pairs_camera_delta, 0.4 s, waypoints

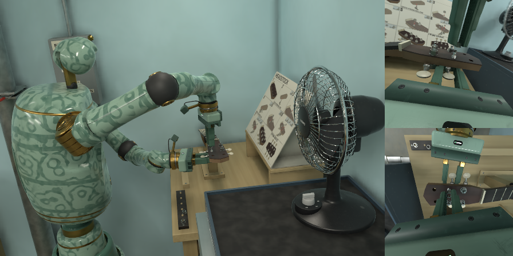R 66 51 1331, 8 94 33, -30 -29 91, 12. L 73 111 1356, 99 -8 -10, -7 34 -94, 24. Base. Camera 735, -9 -94 -33

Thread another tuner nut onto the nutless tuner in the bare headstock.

R: position x=+1 y=+16 z=+6 rotation rx=+0.0 ry=+0.0 rz=-0.1 grip=-12 | L: position x=+1 y=+0 z=+0 grip=-24
